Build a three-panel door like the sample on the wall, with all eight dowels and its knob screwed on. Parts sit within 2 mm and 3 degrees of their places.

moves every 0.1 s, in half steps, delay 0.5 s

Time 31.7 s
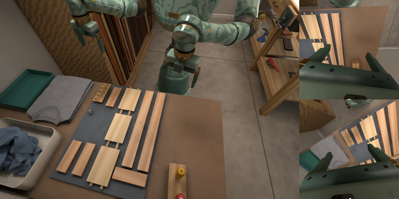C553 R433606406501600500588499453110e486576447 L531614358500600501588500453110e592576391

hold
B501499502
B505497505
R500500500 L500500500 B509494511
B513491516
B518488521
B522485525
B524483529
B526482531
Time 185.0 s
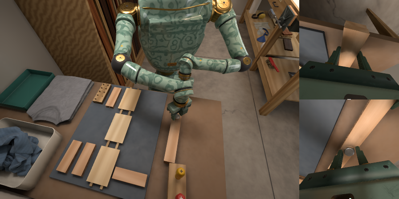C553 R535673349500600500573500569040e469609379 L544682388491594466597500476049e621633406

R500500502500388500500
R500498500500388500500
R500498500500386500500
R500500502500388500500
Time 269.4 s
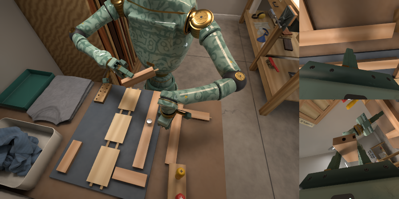C553 R486617369582497443522593528050e393614455 L521673334504600497448499415000e588615358

R416598523557500552500 L410444571507494535536
R404594523566512551500 L401434576510492540500
R398590529571522551500 L399430577513490541500
R401580537573532547500e524452478 L400430579515486540500
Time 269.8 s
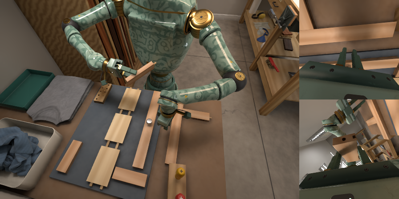C553 R483628379594522472492590543050e391595451 L518672337500600497448498414042e588615357

R413572541572538541500e513484487 L403432582516480537500
R435562539561536531500e505508490 L406440592518472534500
R459550532546530521500e502516492 L415450598518466529500
R480530521526518512500 L430472601515460521500
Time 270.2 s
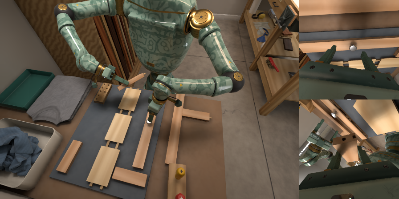C553 R465648384579561489467556576050e396576446 L499660351476597502454490412078e584615356

R494510509510506505500 L443492600514456515500
L454518593511454510500e418540515
L460538585509456506500
L464548559505470504500
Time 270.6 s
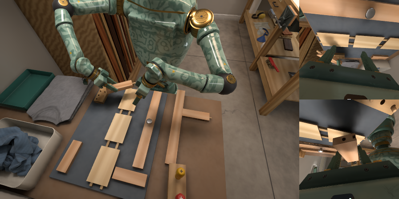C553 R449662391560580505481508598050e397576444 L480647369452588506473491404078e573618355

L469546533502486503500
L482528513
L496510505
hold
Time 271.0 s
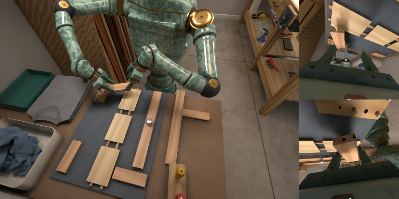C553 R448665393557582508485500599050e397576444 L468648389444583496505498400078e556625357

hold
L500500500
hold
hold
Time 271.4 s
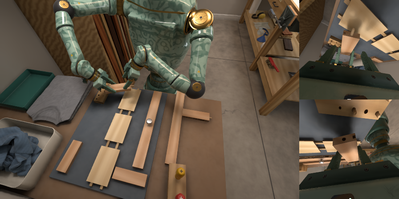C553 R448665393557582508485500599050e397576444 L463655395443582491515500401078e551630361

hold
L491512501501500497500
L480524502501502497500
L474530504
L475532501502502499500
L478530499
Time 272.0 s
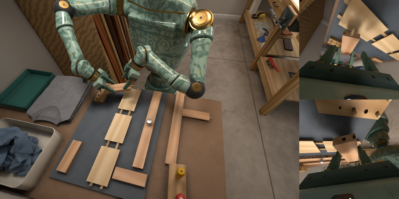C553 R448665393557582508485500599050e397577444 L463656395443582491515500401078e551631361

L483526499500500500500
L490516499
hold
hold
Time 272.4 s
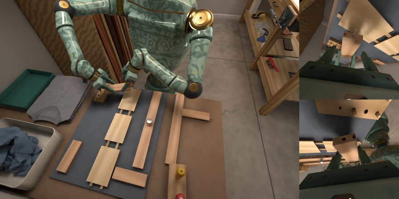C553 R448665393557582508485500599050e397577444 L458662396445583493514501401078e548633363

L501498502500500500460
L501498502500500500460
L500498500500500500460
L500498500500500500490
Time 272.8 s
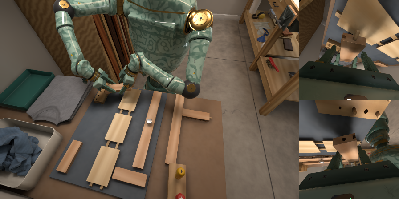C553 R448665393557582508485500599050e397577444 L455666395445583493514501401078e547635365

L500498500500500500490
L501498502500500500490
hold
hold
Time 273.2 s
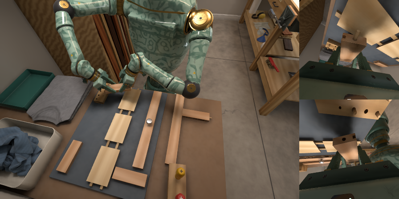C553 R448665393557582508486500599050e397577444 L455665395445583493514501401050e547635365

hold
hold
R500500500500500500528
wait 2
R501498502
R494488501e494500509
R480468498e484498524
R464452494e479498531
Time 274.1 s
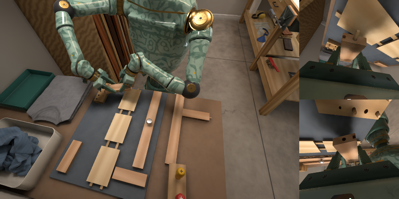C553 R448665393557582508485500599078e397577444 L455665395445583493514501401050e547635365

R453450491e479504531
R440462485502500499500e485512521
R420480476504500495500
R413502473506500491500
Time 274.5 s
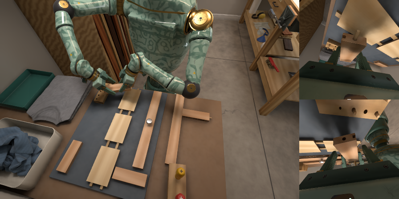C553 R446662393557582508486500599078e396577446 L455665395445583493514501401050e547635365

R417516475509498488500
R432516480507498489500 L499486503510494501500
R445504482e516538472 L500466507528486497500
R444484478498500504500e514518480 L494450513549474492500
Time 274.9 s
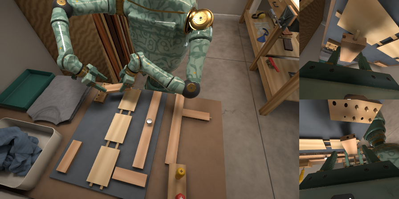C553 R433654389558581509486499599078e393579450 L455665395445583493514501401050e547635365

R437462470491502512500 L489444521565462484500
R436454468490502515500 L484446524574454479500
R445468475493500511500 L477454523575450473500
R465486484 L471464522573448470500
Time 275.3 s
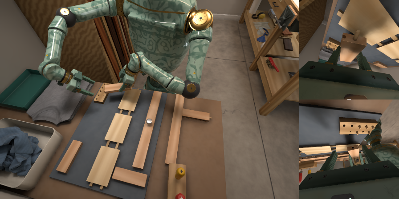C553 R417656385564576513485496599078e396587443 L455662396446584498518509402050e547634364

L465470519568446466500
R497498499501500502500 L459474518565444465500
L454478516563442464500
L448484510562440463500e464498517
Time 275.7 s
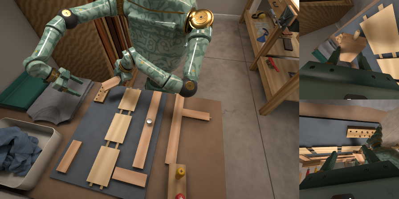C553 R405648379558581508486500599078e400586439 L452652400455586525551548428050e540627362

L444490508561440461500e461502521
L440498506561442461500
L439508504561444461500
L448522503552452466500
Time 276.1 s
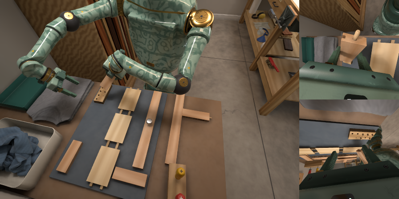C553 R403648378557582508486500599078e401587437 L443647404462578549584552482050e532623362

L464534503537466476500
L482532501521482488500
L496518500507492496500
L500504500
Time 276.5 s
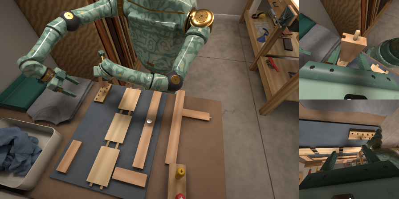C553 R403648378557582508486500599078e401587437 L431646405459564565591519537050e524623367

hold
hold
hold
hold
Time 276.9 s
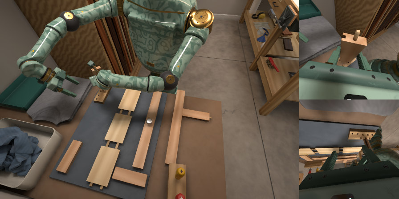C553 R403648378557582508486500599078e401587437 L425652405456557569584500554050e522627371

hold
L505502492
L509504483
L510504478502500499500
L508504479
L507506484
L505506490
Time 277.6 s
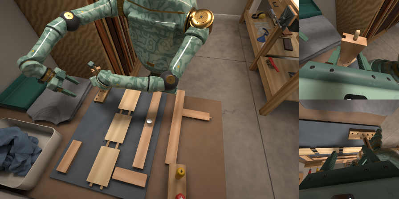C553 R403648378557582508486500599078e401587437 L426652405456557569584501554050e522627371

L504504495
hold
hold
hold
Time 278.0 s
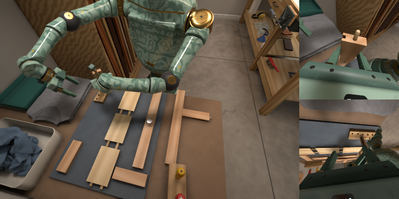C553 R403648378557582508486500599078e401587437 L427653401456557569584500554050e523627370

L501500502
L501504502
L501508502
L501510502
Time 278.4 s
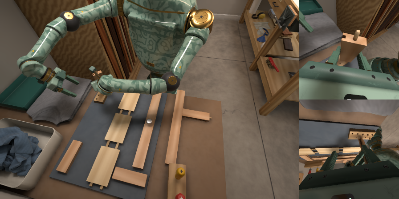C553 R403648378557582508486500599078e401587437 L428654400456557569584500554050e524627370

L500510500
L500512500
L500514500
L500516500
R500500500 L500518500
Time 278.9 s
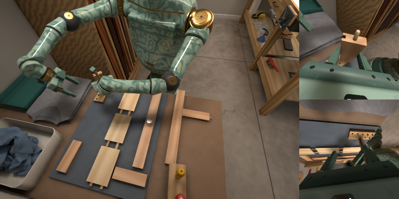C553 R403648378557582508486500599078e401587437 L428656400456557569584500554050e524628370

L501520502
L500522500
L500526500
L500498500
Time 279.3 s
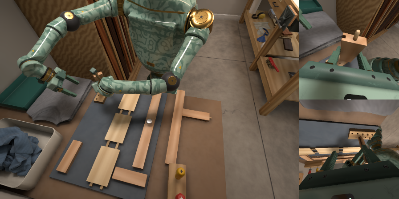C553 R403648378557582508486500599078e401587437 L428657400456556570584500554050e524628371

L500492500497500499500
hold
hold
hold
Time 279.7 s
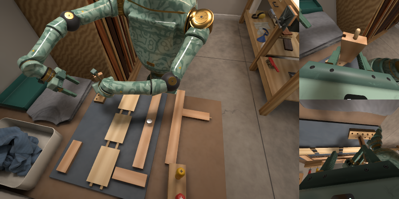C553 R403648378557582508486500599078e402587437 L428658400455555570584500554050e524629371

hold
hold
hold
hold
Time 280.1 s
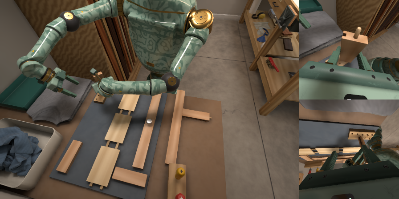C553 R403648378557582508486500599078e401587437 L428657400455556570584500554050e524629371

hold
hold
hold
L501490502499500498500
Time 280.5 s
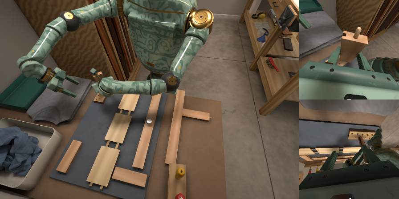C553 R403648378557582508486500599078e401587437 L428657400455556570584500554050e524629371

L501478502
L501470502497500499500
L500468500
L500458500
L501448502
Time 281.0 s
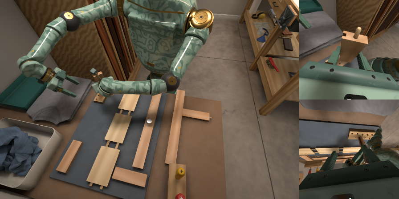C553 R403648378557582508486500599078e401587437 L428657400456557569584500554050e524628371

L501446502
L501452502500502500500
L501472502
hold
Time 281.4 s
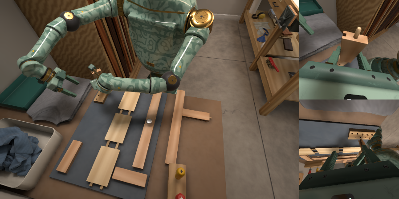C553 R403648378557582508486500599078e401587437 L427651400456558569584500554050e524626369

L501498502
hold
hold
B502501504
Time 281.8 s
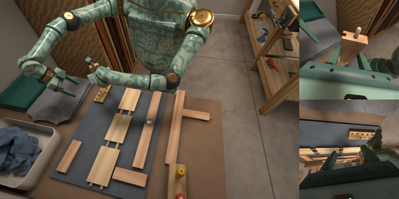C553 R403648378557582508486500599078e401587437 L428641400457558569585500553050e523620366

B505503510
B509506516
B512508522
B515510528
B517512534
B519513537
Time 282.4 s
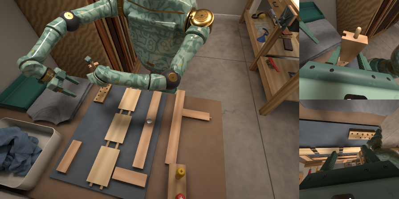C553 R403648376557582509485500599078e402587435 L428641399456558568584500554050e524620365

B520514539
B521515540
B521514539
B520513538
